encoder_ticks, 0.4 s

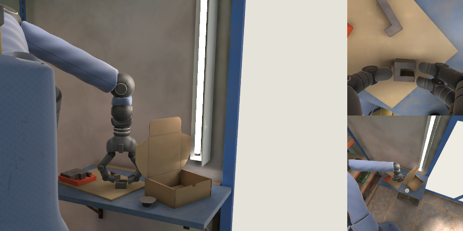R joints 112 5 108 119 62 10 -90, 464 -684 30, 0 0 -100, -54 -84 0, 44, tips 0 -34 158, 15 32 160, -15 32 160. Torso joints 520. Base. Camera -735 -10 516, 79 -59 -17, -60 -80 3
3327,2104,3281,3403,2748,2159,1021,44,0,-34,158,15,32,160,-15,32,160,520,0,0,2048

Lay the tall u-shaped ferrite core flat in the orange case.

3327,2104,3281,3404,2748,2159,1020,31,0,-27,158,15,27,160,-15,27,160,520,0,0,2048
